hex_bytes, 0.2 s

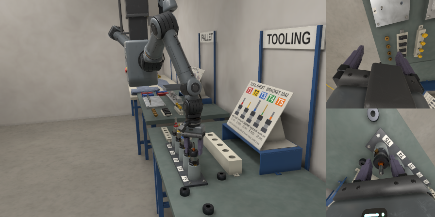R 112 480 1087, 0 100 0, -89 0 46, 51. L -156 337 2256, 0 100 0, 97 0 -24, 94. Base. Camera 1446, -1 25 97, 100 5 0

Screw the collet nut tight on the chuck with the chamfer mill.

8047FE8007FE8042BD74F800800800800800800000800800800
